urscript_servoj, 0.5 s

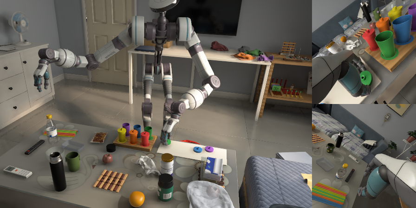R joints 19 51 47 89 60 -73 -16, 520 -852 354, 7 -1 -100, 96 -25 7, 27, tips 21 25 153, 22 90 154, 9 54 93. L joints 60 29 -57 90 26 -49 21, 697 21 28, 0 0 -100, -84 54 0, 52, tips 21 -19 153, 30 -92 154, 5 -90 154. Torso joints 347. Camera 2145 -167 967, -91 7 -41, 6 100 3
servoj([0.3364, 0.8892, 0.8266, 1.5451, 1.0398, -1.2704, -0.2820]) # right
rq_move(198) # right
set_thumb([0.021, 0.025, 0.153]) # right
set_index([0.022, 0.090, 0.154]) # right
set_middle([0.009, 0.054, 0.093]) # right
servoj([1.0537, 0.4983, -1.0030, 1.5793, 0.4472, -0.8522, 0.3742]) # left
rq_move(144) # left
set_thumb([0.021, -0.019, 0.153]) # left
set_index([0.030, -0.092, 0.154]) # left
set_middle([0.005, -0.090, 0.154]) # left
set_torso([0.347])

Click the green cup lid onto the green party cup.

set_thumb([0.021, 0.026, 0.153]) # right
set_middle([0.009, 0.054, 0.092]) # right
servoj([1.0661, 0.5108, -0.9938, 1.6522, 0.4476, -0.9162, 0.3972]) # left
rq_move(176) # left
set_thumb([0.022, -0.030, 0.152]) # left
set_index([0.030, -0.085, 0.153]) # left
set_middle([0.006, -0.087, 0.154]) # left
